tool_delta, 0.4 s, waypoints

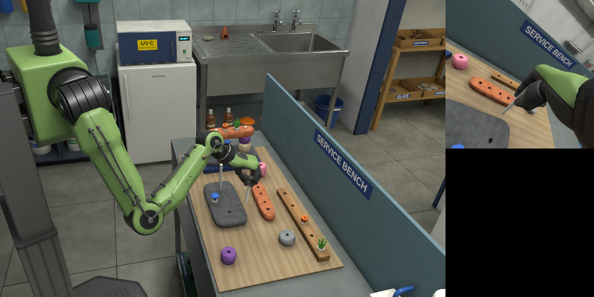R 118 749 966, 17 98 3, 97 -17 15, 2, tips 14 39 124, 21 57 127, 4 55 126, -10 33 67. Base. Camera 1767, 2 54 84, 100 -4 0

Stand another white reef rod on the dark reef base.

R496456506496502493498t501505499i500496499m500499500r501500499 B500500500
